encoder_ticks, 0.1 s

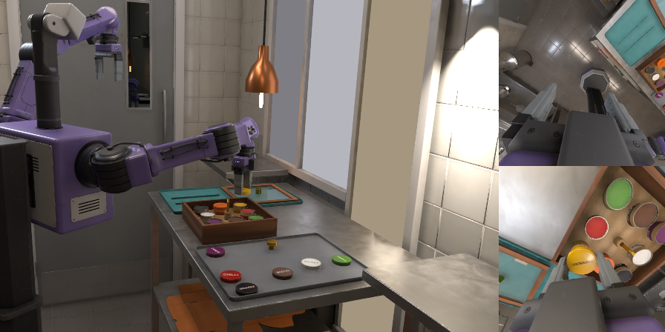R joints 106 33 70 65 74 104 -103, 625 -242 112, -1 0 -100, -99 -16 1, 54. L joints 160 5 -4 50 52 -141 48, 499 310 472, 0 0 -100, 0 -100 0, 94. Torso joints 764. Base. Camera -671 -1158 561, 80 55 -22, 57 -82 4
3249,2422,2844,2788,2892,3230,882,54,3871,2100,1998,2620,2638,441,2596,94,764,0,0,2048

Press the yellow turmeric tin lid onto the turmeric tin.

3230,2407,2852,2779,2895,3207,897,45,3872,2100,1998,2621,2639,441,2597,94,764,0,0,2048
